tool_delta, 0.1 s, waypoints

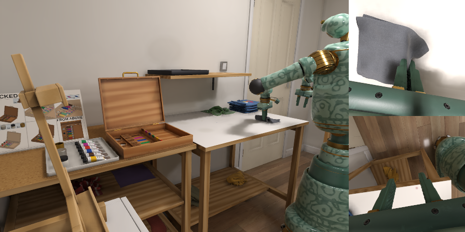R 987 300 1637, -6 99 9, 51 11 -85, 46. L 648 369 1491, 9 99 6, -84 11 -52, 4. Base. Camera 397, 0 23 97, 100 0 0

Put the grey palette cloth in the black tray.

R499500500500500499500 L500480478502501500496 B500500500
